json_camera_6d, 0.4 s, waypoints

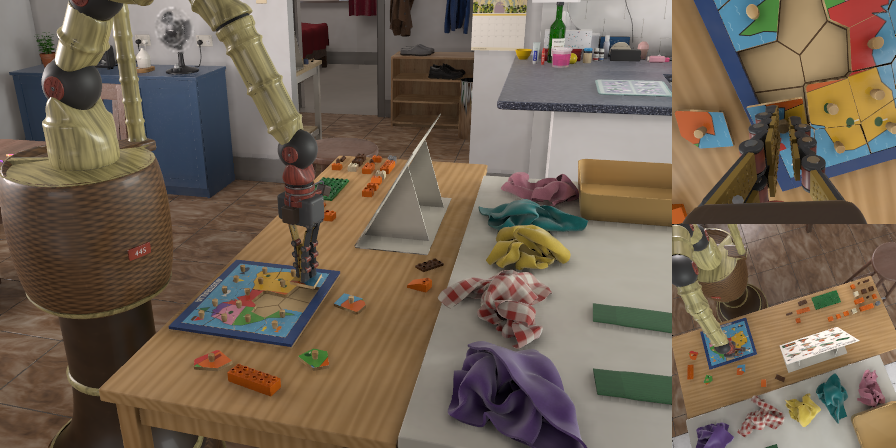R -71 102 1486, 3 92 39, -82 -20 54, 9. Base. Camera 725, -3 -92 -38
{"arm": {"position": [-0.071, 0.102, 1.486], "rotation": [-0.570, 0.333, -0.751, -0.821, -0.198, 0.535], "gripper": 0.009}, "base": [0.000, 0.000, 0.000]}

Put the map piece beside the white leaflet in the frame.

{"arm": {"position": [-0.075, 0.108, 1.482], "rotation": [-0.601, 0.317, -0.733, -0.799, -0.210, 0.564], "gripper": 0.000}, "base": [0.000, 0.000, 0.000]}
